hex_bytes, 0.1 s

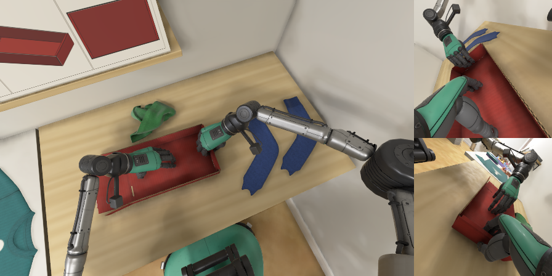R 16 653 218, -4 100 -1, -94 -4 -34, 3, tips 15 39 122, 21 57 123, 4 58 123, -13 58 120, -26 59 108. L -172 661 150, 1 100 2, -93 2 -38, 96, tips 15 10 123, 21 -106 124, 3 -107 125, -13 -107 122, -28 -103 103. Base. Camera 676, 0 93 38, 100 0 0

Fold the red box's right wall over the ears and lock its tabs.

7FF80780F8818027F9FFF8008008008008008008008008008008008007EE814802800800800800800800000800800800800800800800800800800800800800800800800800800
